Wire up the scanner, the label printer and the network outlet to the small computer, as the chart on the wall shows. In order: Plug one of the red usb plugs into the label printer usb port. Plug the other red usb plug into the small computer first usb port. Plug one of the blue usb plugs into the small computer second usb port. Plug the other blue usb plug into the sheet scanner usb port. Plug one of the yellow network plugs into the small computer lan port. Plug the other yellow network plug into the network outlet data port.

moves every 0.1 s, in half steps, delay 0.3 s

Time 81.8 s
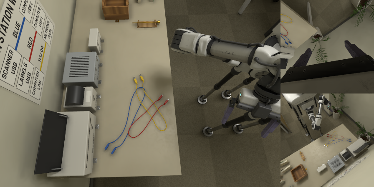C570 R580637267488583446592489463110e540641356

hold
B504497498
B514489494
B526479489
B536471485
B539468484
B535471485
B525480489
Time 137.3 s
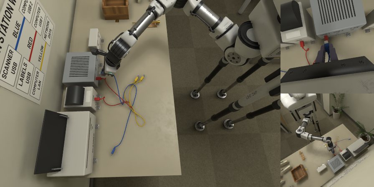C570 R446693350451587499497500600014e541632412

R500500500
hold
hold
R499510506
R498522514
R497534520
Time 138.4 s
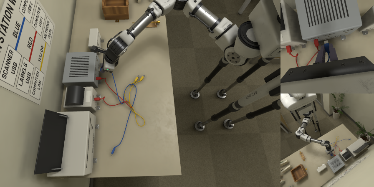C570 R444702356451587499497500600014e541637414

R489508506e498500498
R488502500
hold
hold
R500500500
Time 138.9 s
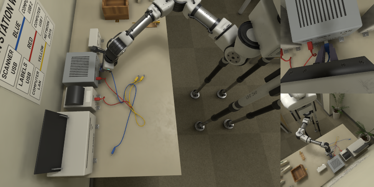C570 R441707359450587499497500600014e541640414

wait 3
R496500499
R492500499
R488500500
R484500499
R480500501
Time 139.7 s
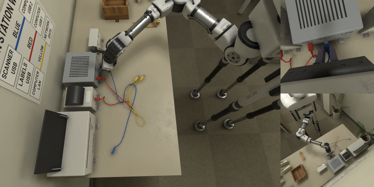C570 R440707359450587499497500600014e540641414

R478500500
hold
R488500500
hold
hold
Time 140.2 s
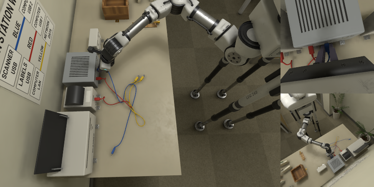C570 R437707359451587499497500600014e538642412

R494500501
R496500501
R498500502
R500500500
hold
hold
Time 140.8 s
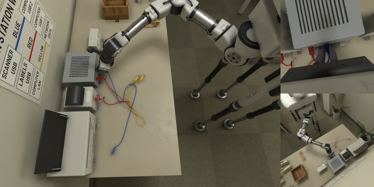C570 R437707359451587499497500600014e538642412

R500500500500500500516
hold
hold
hold
hold
hold
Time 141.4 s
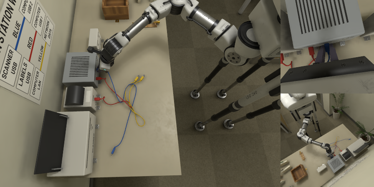C570 R437707359450587499497500600030e539642412

R502496500
R506476501e508482503
R513454498500500500487e511468504
R521436481500498500500e512462502
R528432456502494500500e505458493
R530440418506486501500e494458477
R531454390510476500500e478466460
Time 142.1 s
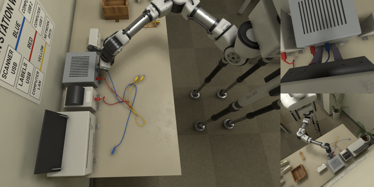C570 R439701359450587499497500600028e541637413

R532470372514466500500e470472448
R530482369516460503500e467478444
R529490367517456505500e466484439
R527496367517454507500e464492437
R527504367519452507500e465496433
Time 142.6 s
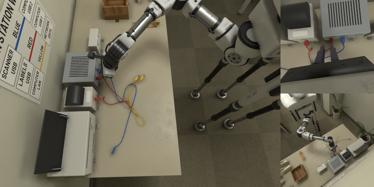C570 R447689335450586496478492597017e536629403

R526508369519450509500e465500431
R526512369516450511500e467504430
R526516369514450513500e469510430
R526524369514452515500e472512426
R525528368512454514500e473518422
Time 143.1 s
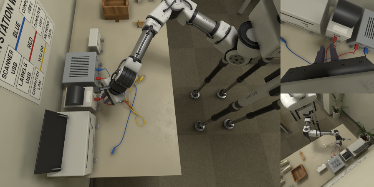C570 R453689305447584489445476580017e529627389

R524536370510456514500e473526418
R524546374508462514500e476534417
R522558384506470511500e480540417
R519566400503478509500e483546422
R511566433501488504500e489540443
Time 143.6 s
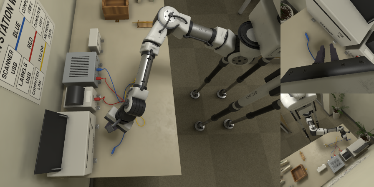C570 R461696268445580475421460545017e520633366

R506558465
R502536486
hold
hold
hold
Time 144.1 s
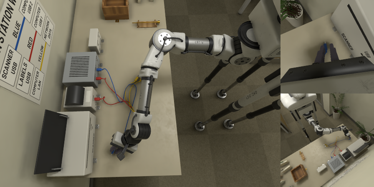C570 R464711250445578470418454534017e518642353

R500514500500502500500
R500528500500504500500
R500534500500504500500
R498526500
R494516501
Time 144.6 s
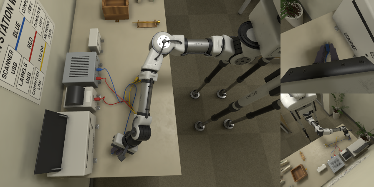C570 R464714250444578470418455535017e518643352

R491510505500500498500
R487512506497500491500
R485514508494500485500
R486516508492500478500e498510510
R491516505490500476500e498518512
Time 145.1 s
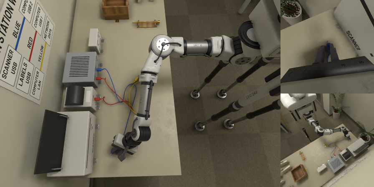C570 R463717250445578470418456536018e517646352

R491510505488500474497e498520512
R493512503488500474500
R495512503489500472500
R498512502489500472500
R498512502489500472500
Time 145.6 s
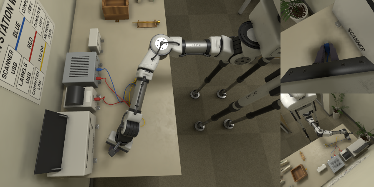C570 R461719251461584463411476539015e517650355

R498512502490502476500
R498512502492502485500
hold
hold
R497488504502502500492
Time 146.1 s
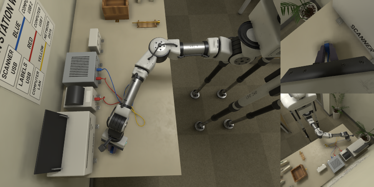C570 R460719251480587454408500540016e517658356

R497464506502508500492e500470502
R497438508500524500492e501446506
R500430512500542500500
R499440516500550500500
R495450517500552500500
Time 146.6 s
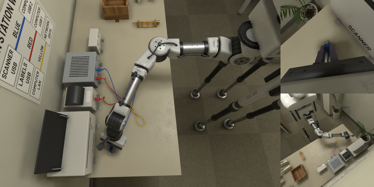C570 R460713252477587456412500547015e517653357

R492458521500554500500e508446491
R492462521500554500500
R490466523500554500500
R485472526500554500500
R480476531500554500500e508470479
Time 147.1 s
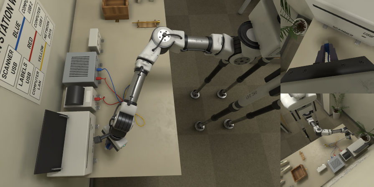C570 R459701257460587471441500581014e518639356

R478478533500552502500
R473482538500550502500
R466488543500546500500
R463498540500530500500
R466506531500514500500
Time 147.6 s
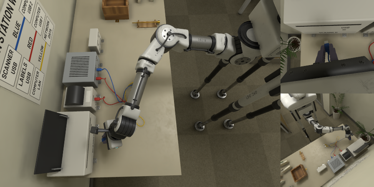C570 R454695265451587492483500599014e520633352

R479508519
hold
hold
R500498500
hold
